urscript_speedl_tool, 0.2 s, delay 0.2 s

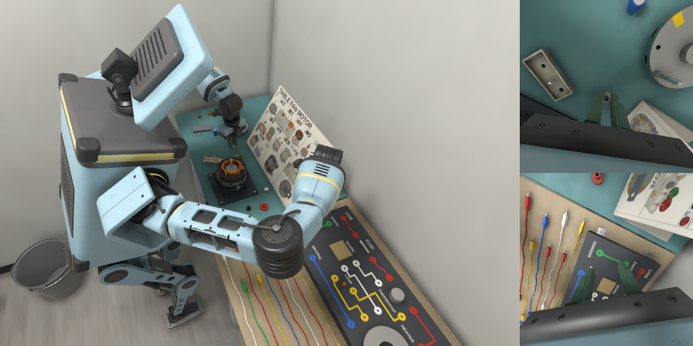R 193 782 559, 0 100 -1, 48 1 88, 42. L -93 909 970, 0 100 0, 72 0 69, 15. Base. Camera 1794, 2 75 66, 100 -3 0

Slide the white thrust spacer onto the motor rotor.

speedl(in_tool([0.000, 0.000, 0.000, 0.00, 0.00, 0.00]), a=5) # right
rq_move(158) # right
speedl(in_tool([-0.126, -0.081, -0.190, -0.01, 0.00, 0.35]), a=5) # left
rq_move(255) # left
set_base([0.000, 0.000, 0.00])
